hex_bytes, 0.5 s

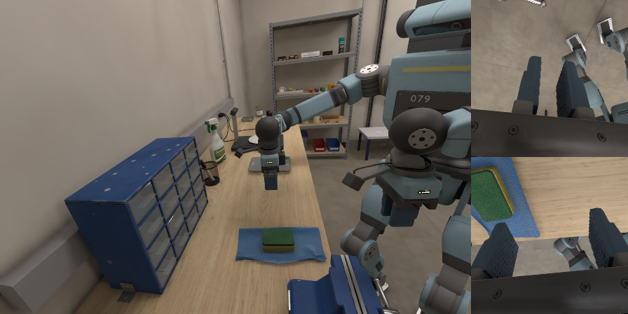R 75 367 615, 0 100 0, 12 0 99, 77. L 285 313 337, 0 100 0, 11 0 99, 20. Camera 533, -5 41 91, 99 12 0

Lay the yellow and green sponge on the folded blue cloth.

done
